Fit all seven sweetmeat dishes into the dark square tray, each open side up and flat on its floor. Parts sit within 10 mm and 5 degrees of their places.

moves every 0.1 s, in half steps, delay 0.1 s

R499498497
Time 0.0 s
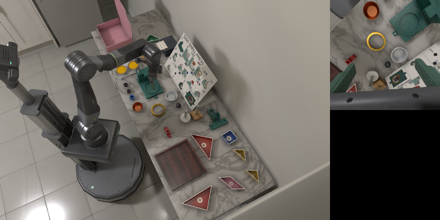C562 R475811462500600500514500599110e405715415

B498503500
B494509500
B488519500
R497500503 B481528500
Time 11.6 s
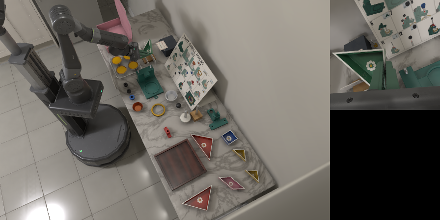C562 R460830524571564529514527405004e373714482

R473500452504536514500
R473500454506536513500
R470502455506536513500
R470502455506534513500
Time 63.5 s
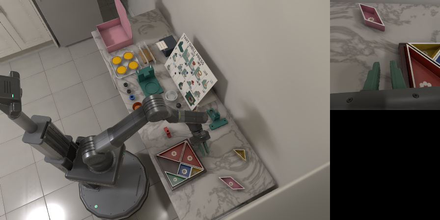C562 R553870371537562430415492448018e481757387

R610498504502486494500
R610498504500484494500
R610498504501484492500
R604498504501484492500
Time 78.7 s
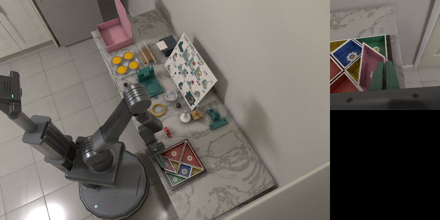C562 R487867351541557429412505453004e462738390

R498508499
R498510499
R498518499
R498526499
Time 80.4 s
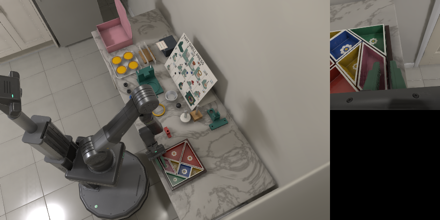C562 R487874351541558429412506453018e469746394

R498428499501500498500
R501404504
R508392513501498492540
R516392524502498486540
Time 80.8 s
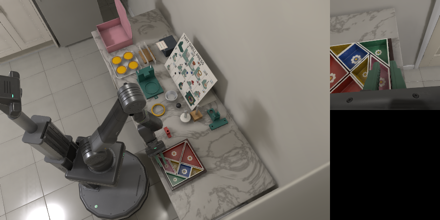C562 R488856353543557430412509453018e451729385

R523402539502498486540
R533412555501498490540
R540428565501500498532
R541448570498502506500
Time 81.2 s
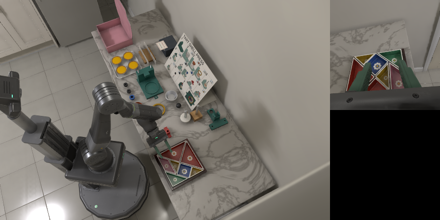C562 R495837364548555431414515452060e433720380

R538470565496502511500
R531486554498502514500
R519496533499500510500
R508498513
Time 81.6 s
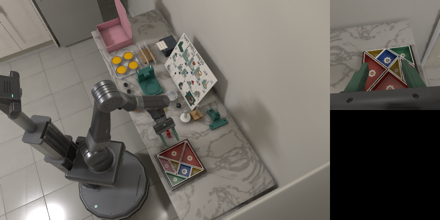C562 R501833375542557430412507453060e435721383

hold
R499500497
hold
hold
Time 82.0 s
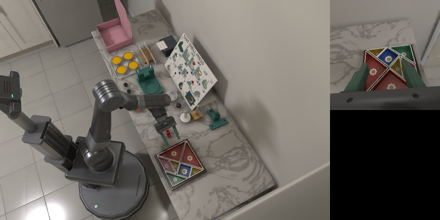C562 R502833376542557430412506453060e435721383

hold
hold
hold
hold
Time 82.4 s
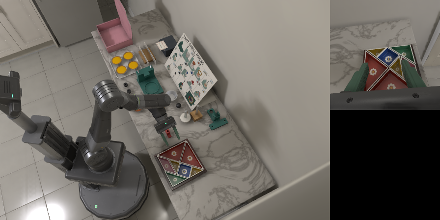C562 R502833376542557430412506453060e435721383

hold
hold
hold
hold
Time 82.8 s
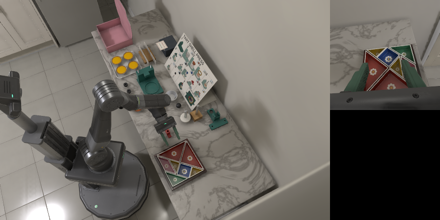C562 R502833376542557430412506453060e435721383

done
